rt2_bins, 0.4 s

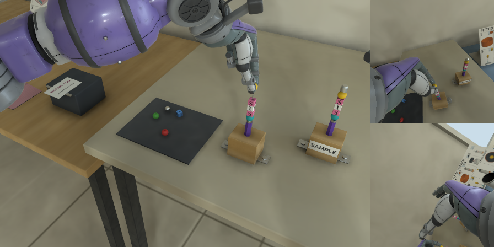R 488 -339 334, 78 61 12, 62 -78 -10, 96, tips 15 -12 123, 21 106 124, 4 106 125, -13 107 122. L 637 -159 174, -5 -34 -94, -100 5 4, 1, tips 15 -35 125, 16 -58 126, 6 -44 68, -10 -41 60. Camera 130 -214 500, 72 26 -64, 32 -95 -3

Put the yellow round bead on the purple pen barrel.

0 128 128 128 128 128 128 0 128 128 128 128 128 128 128 128 128 128 128 128 128 128 124 128 128 128 255 128 128 128 128 128 128 128 128 128 128 128 128
